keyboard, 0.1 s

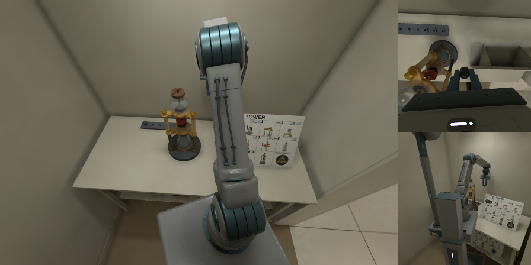R 60 510 649, 1 99 -17, 100 0 5, 23. Base. Head -19 52. Camera 862, 0 79 62, 100 0 0

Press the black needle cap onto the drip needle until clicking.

> a5 r22 w5 x23
